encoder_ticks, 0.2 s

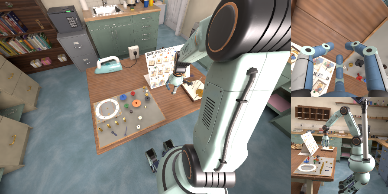R joints 25 14 114 5 43 -121, 369 -179 132, -1 -1 -100, -6 100 -1, 29, tips 0 -22 146, 19 11 146, -19 11 147. Torso joints 222. Base. Head -24 55. Camera 41 181 679, 52 -23 -82, -41 -91 0
2328,2210,3350,2104,2532,668,29,0,-22,146,19,11,146,-19,11,147,222,0,0,2048,1774,2674

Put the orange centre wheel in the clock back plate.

2234,2206,3364,2092,2519,770,29,0,-22,146,19,11,146,-19,11,147,222,0,0,2048,1776,2673
